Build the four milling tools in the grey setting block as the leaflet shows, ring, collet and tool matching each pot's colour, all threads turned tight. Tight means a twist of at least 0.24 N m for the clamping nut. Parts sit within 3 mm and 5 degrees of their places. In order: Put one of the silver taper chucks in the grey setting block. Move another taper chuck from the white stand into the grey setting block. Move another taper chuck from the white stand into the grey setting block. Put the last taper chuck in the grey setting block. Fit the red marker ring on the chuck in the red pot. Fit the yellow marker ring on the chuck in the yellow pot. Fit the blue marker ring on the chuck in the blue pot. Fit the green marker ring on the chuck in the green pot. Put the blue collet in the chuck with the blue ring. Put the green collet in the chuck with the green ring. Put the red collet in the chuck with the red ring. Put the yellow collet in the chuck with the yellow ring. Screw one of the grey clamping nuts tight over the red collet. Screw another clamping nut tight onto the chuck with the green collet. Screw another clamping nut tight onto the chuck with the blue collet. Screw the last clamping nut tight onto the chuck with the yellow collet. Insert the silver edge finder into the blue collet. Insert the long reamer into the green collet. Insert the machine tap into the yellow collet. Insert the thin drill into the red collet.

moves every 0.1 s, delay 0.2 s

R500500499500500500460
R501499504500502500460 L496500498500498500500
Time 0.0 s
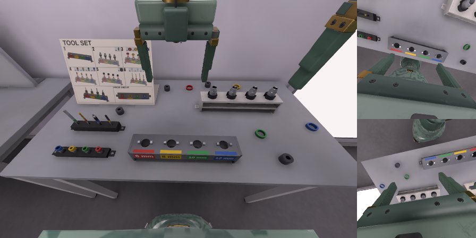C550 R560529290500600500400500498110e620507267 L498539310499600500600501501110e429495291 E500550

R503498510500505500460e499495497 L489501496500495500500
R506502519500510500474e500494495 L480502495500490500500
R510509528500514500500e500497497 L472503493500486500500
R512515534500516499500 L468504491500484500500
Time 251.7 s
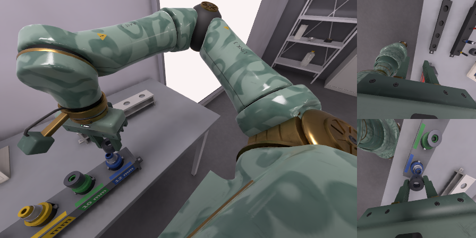C546 R452572292488599502401488511035e512515339 L392569195500600500432500573035e404543130 E454546

hold
hold
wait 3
R501500500
hold
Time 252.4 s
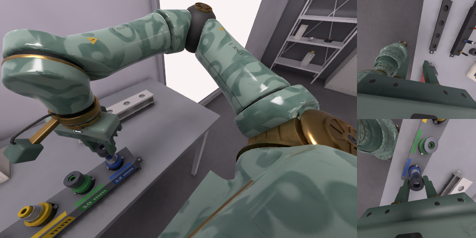C546 R450573290487599502402486511035e510516338 L392569195500600500432500573035e404543130 E454546

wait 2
R501505500
R501512500499500501500
R500514500
R500511500
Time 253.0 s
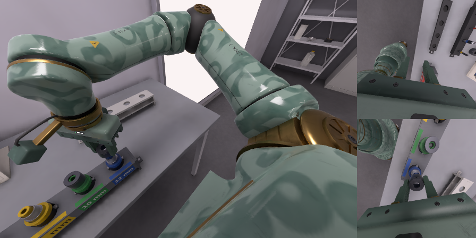C546 R450575290487599502402486511035e510516339 L392569195500600500432500573035e404543130 E454546

R501508500
R501505500
R500502500
R499501500
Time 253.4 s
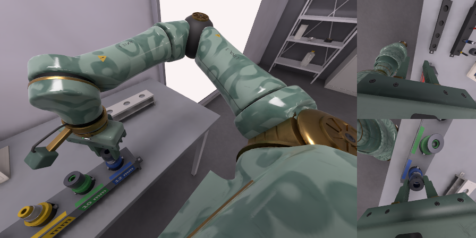C546 R450579291486599501402486511035e510520340 L392569195500600500432500573035e404543130 E454546

hold
R499500500
R499501500500500496500
R500502499499500493500
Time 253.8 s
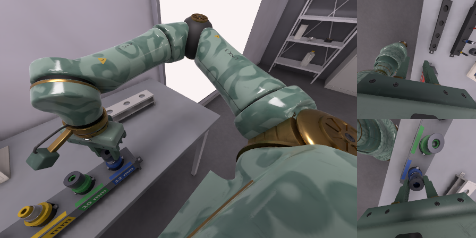C546 R450580291486599501402486511035e510520340 L392569195500600500432500573035e404543130 E454546

R500503499499500491500
R501503500499500492500
R501503500500500495500
R501503500
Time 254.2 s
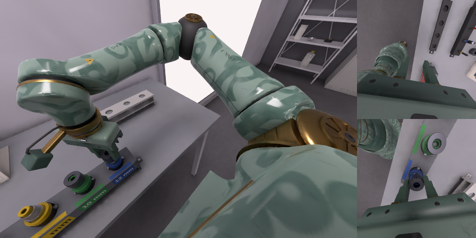C546 R450581291496600500401496511035e506520338 L392569195500600500432500573035e404543130 E454546

hold
hold
R501501500499512500500
R501501500499526500500
